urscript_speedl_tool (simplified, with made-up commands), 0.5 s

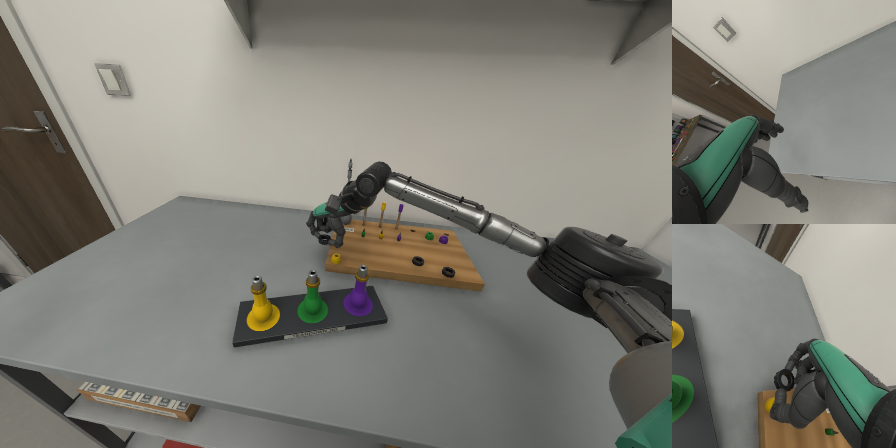R -11 337 470, -1 100 1, -78 -1 62, 16, tips 17 25 106, 17 67 107, 7 44 65, -9 40 58, -21 40 53. L -461 148 206, 0 100 0, 35 0 -94, 96, tips 15 12 123, 21 -106 124, 4 -106 125, -13 -107 122, -28 -104 102. Base. Head -20 23. Camera 435, 3 51 86, 100 -5 0

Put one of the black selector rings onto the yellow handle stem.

right: speedl(in_tool([0.224, -0.007, -0.069, 0.00, 0.00, -0.20]), a=5)
right: rq_move(252)
right: set_thumb([0.000, 0.000, 0.000])
right: set_index([0.000, 0.000, 0.000])
right: set_middle([0.000, 0.002, -0.003])
right: set_ring([-0.002, 0.003, -0.003])
right: set_little([0.000, 0.000, 0.000])
left: speedl(in_tool([0.000, 0.000, 0.000, 0.00, 0.00, 0.00]), a=5)
left: rq_move(0)
left: set_thumb([0.000, 0.000, 0.000])
left: set_index([0.000, 0.000, 0.000])
left: set_middle([0.000, 0.000, 0.000])
left: set_ring([0.000, 0.000, 0.000])
left: set_little([0.000, 0.000, 0.000])
set_base([0.000, 0.000, 0.000])
set_head([0.00, 0.00])
